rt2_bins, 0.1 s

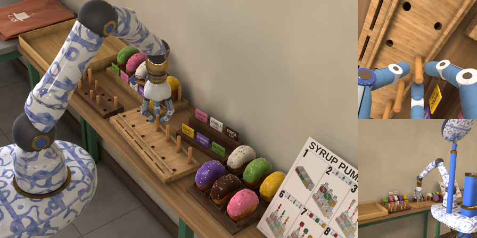R 500 68 84, 1 1 -100, 100 -6 1, 24, tips 0 -20 146, 17 10 146, -17 10 146. Base. Camera -320 -1092 1170, 49 62 -61, 80 -60 3

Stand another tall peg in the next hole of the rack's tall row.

0 128 130 139 128 128 128 212 128 128 128 128 128 128 128 128 128 128 128 128
